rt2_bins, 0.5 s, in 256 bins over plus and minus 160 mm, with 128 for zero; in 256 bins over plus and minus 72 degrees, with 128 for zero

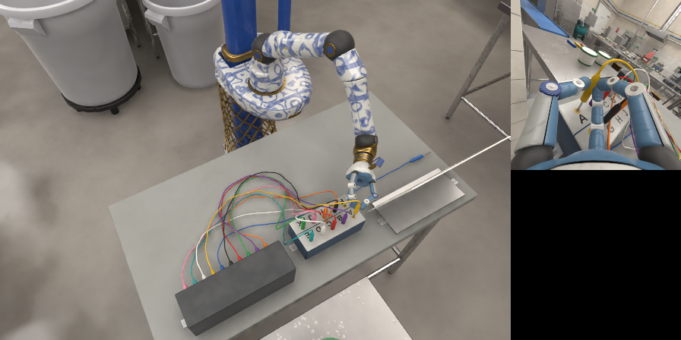R 739 -71 1023, 71 -71 -1, -71 -71 -6, 5, tips 0 -17 145, 9 5 142, -1 4 143. Base. Camera 1080 -560 2007, -51 24 -83, 47 88 -4

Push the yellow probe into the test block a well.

0 127 129 118 138 137 128 211 128 133 124 121 124 120 134 124 119 128 128 128
